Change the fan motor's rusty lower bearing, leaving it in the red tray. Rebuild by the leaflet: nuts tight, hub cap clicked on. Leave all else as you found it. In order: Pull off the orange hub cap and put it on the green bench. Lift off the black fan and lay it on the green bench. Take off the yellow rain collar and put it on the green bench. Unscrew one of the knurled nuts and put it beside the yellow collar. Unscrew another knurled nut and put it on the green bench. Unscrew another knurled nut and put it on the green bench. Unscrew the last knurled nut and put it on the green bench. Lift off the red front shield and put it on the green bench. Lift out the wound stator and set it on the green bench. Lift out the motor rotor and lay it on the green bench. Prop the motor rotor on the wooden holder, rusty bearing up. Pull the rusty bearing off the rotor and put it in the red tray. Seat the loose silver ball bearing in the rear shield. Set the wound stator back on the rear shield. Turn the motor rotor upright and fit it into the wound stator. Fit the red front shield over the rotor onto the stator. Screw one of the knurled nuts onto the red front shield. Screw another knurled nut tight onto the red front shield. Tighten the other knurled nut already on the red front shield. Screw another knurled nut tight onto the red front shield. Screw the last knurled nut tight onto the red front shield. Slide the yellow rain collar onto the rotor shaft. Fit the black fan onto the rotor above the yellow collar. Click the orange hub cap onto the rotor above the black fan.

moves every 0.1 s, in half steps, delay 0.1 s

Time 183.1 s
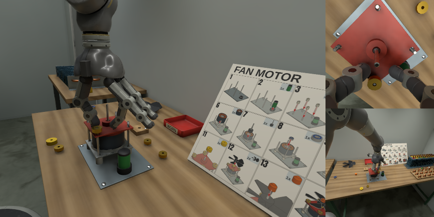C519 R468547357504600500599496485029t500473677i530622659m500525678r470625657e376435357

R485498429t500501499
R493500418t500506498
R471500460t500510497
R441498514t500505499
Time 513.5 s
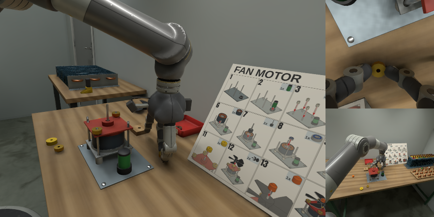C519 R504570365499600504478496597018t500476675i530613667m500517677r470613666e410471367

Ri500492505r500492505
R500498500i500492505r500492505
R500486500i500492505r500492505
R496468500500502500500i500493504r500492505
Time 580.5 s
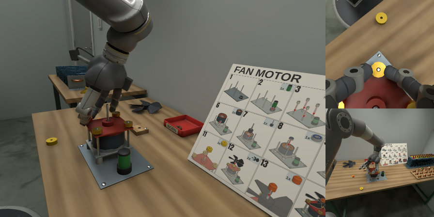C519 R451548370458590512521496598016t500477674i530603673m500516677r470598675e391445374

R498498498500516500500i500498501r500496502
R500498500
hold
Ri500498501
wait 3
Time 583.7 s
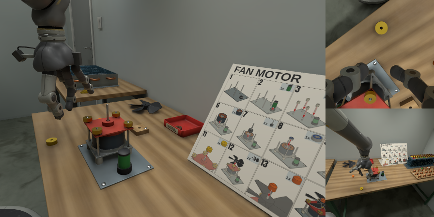C519 R432545373501600505501495600033t500471676i530624657m500527678r470625657e350421376

R500500500
hold
R500502498
R500502498
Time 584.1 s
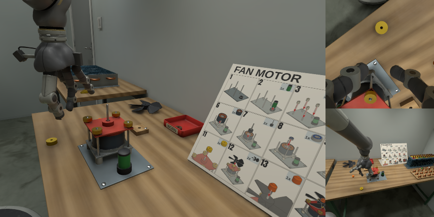C519 R432545373500600505501495600033t500471676i530624657m500527678r470625657e350421376

hold
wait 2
Rm500501500
Rt500491503m500509503
Rt500470507m500530506
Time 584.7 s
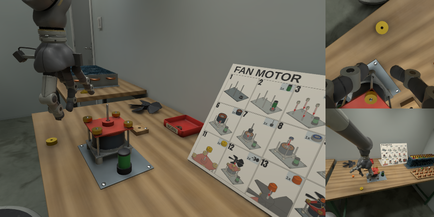C519 R432545373500600505501495600036t500469677i530624657m500529679r470625657e350421376

Rt500450504m500550503
Rt500446497m500553497
Rm500537494
Rt500477493
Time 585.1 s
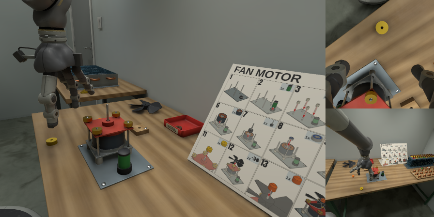C519 R432545373500600505501495600144t500417679i530624657m500584680r470625657e350421376

hold
Rt500495498
R498502500500498500500t500502499m500497499
R486510503500486500500t500511500m500489500
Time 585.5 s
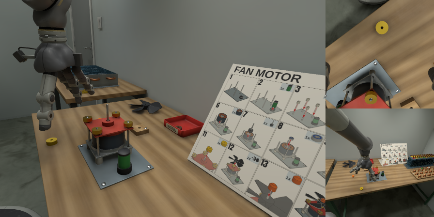C519 R432545373500600505501495600152t500408676i530624657m500590678r470625657e350421376

R472520506500474500500t500511500m500489500
R462534506498460500500t500511500m500489500
R458546507498448500500t500508499m500489499
R460554507500442500500t500507500m500489500
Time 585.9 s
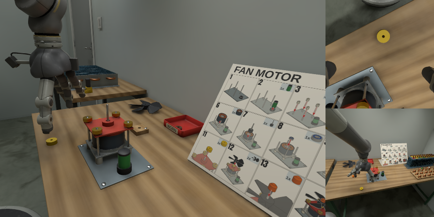C519 R424553374499600503471496596129t500422676i530624657m500574678r470625657e349421376

R462556506500444498500t500506500m500489500
R470548506500458498500t500506500m500488500
R480536503500474500500t500507500m500489500
R492520503500488500500t500508500m500489500
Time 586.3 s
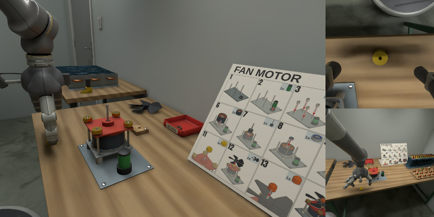C519 R418562375498600503443497582111t500428676i530624657m500562678r470625657e352422376

R498506500500496500500t500508499m500488500
Rt500509499m500488498
Rt500509499m500488493
Rt500509500m500488487
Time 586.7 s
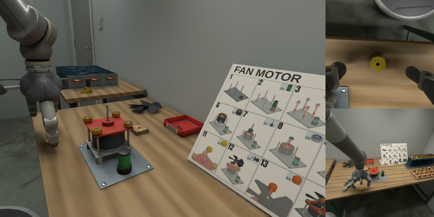C519 R418564376498600503440497580087t500437676i530624657m500548677r470625657e352422376

Rt500510500m500487484
Rt500510500m500489488
Rt500510497m500491494
Rt500512490m500498498
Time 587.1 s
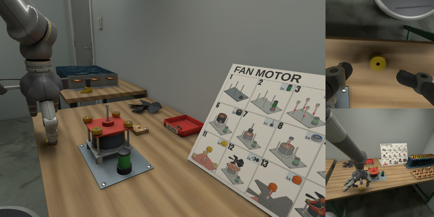C519 R418564376498600503440497580059t500449675i530624657m500531660r470625657e352422376

Rt500512486m500497500
Rt500512485m500498500
Rt500511490
Rt500508495
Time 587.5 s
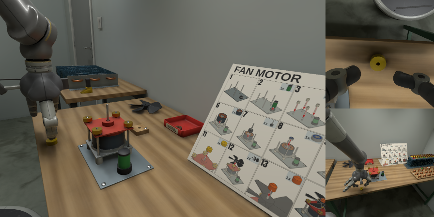C519 R418564376498600503440497580040t500465659i530624657m500528660r470625657e352422376

Rt500502503i500499501m500494498r500499501
Rt500493505i500501499m500499500r500499500
Rt500499500r500499500
Rt500509495i500499500m500495498r500499501
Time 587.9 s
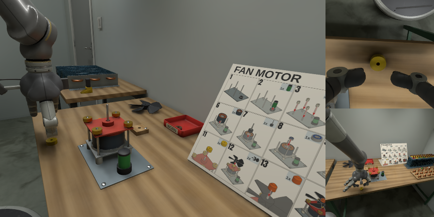C519 R418564376498600503440497580037t500465661i530624657m500525659r470623658e352422376

Rt500521490i500494505m500479490r500497503
Rt500502499i500501500m500502501r500501499
Rt500497501
R500514500t500493503
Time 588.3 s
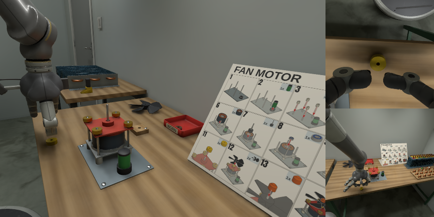C519 R418564376498600503440497580018t500476656i530623659m500517657r470622659e352422376

R500530500
R500538500r500501500
R502538500
R500526500
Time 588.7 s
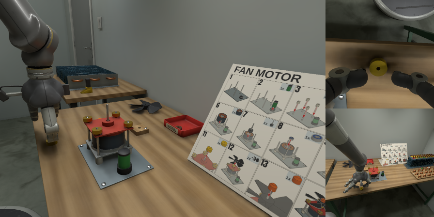C519 R418572376498600503440497580033t500471657i530625657m500527660r470626656e359424376

hold
hold
Rt500503500m500498500
Rt500506500m500495500
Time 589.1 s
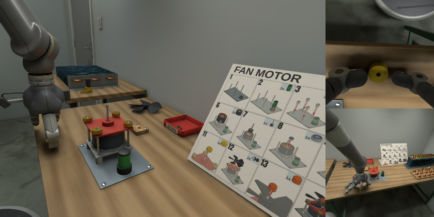C519 R418573376498600503440497580033t500471658i530625657m500527660r470625657e360424376

Rm500495500
Rm500495500
Rt500503500m500495500
Rm500495500
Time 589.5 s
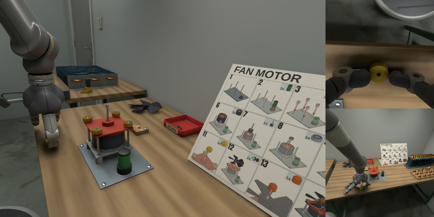C519 R418573376498600503440497580023t500476658i530625657m500522660r470625657e360424376

Rt500503500m500495500
Rt500499499m500498499
Rt500501498i500496504m500496497r500498502
Ri500493506r500494505
Rt500504498i500493506m500494497r500492507
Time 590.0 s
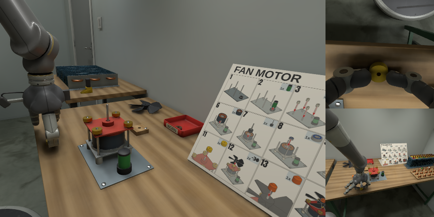C519 R418573376498600503440497580020t500475658i530622659m500519660r470623659e360424376

Rt500505498i500492506r500491507
Ri500492506m500493498r500492506
Ri500492506r500492506
Ri500492505r500492505
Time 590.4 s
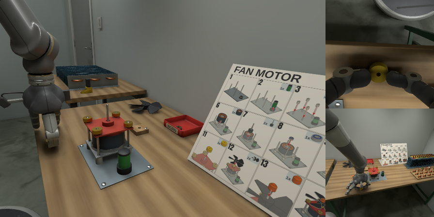C519 R418573376498600503440497580020t500476658i530614666m500519660r470614666e360424376

Ri500492505r500492505
R500492500i500492505
R500478500i500492505r500494503
R514450497r500494503
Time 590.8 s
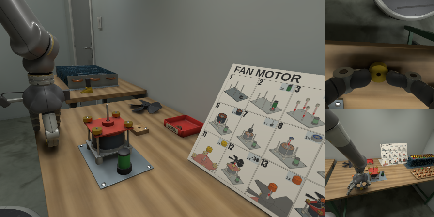C519 R418570376498600503440497580020t500476658i530603673m500519660r470605672e358424376

R534424494
R552414493r500494503
R565414490500502502500
R573416487
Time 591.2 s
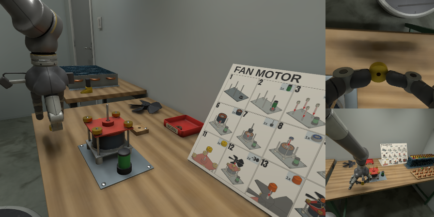C519 R426555374499600503440497580020t500476658i530600675m500519661r470599675e352422375

R577420487r500497501
R579422489
R583426489
R587430486
